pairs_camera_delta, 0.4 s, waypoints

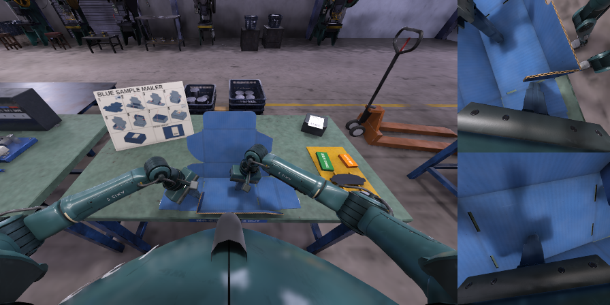R 38 148 651, -26 67 70, -97 -15 -21, 0. L -119 164 588, 40 55 73, -53 79 -31, 0. Base. Head 0 46. Camera 585, 0 -70 -72

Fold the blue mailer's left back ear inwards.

R: position x=+1 y=+11 z=+8 rotation rx=-0.5 ry=+0.6 rz=+0.3 | L: position x=-65 y=-31 z=+31 rotation rx=+3.6 ry=+10.9 rz=-2.5 | base forward=+0 left=+0 turn_left=+0.0
